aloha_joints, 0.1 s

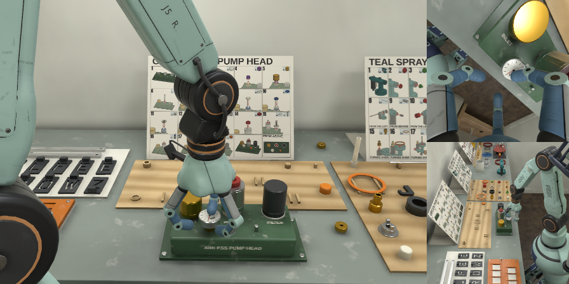R joints 47 6 140 14 29 14, 196 -218 85, 2 1 -100, 30 -96 0, 47, tips 0 -32 132, 27 17 133, -27 16 133. Torso joints 280. Base. Camera -301 -240 501, 89 2 -45, 2 -100 0
[0.823, 0.097, 2.448, 0.238, 0.510, 0.244, 0.33, 0.000, -0.032, 0.132, 0.027, 0.017, 0.133, -0.027, 0.016, 0.133, 0.280, 0.000, 0.000, 0.000]

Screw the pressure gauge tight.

[0.852, 0.087, 2.473, 0.236, 0.501, 0.564, 0.34, 0.000, -0.032, 0.132, 0.028, 0.017, 0.133, -0.028, 0.016, 0.133, 0.280, 0.000, 0.000, 0.000]
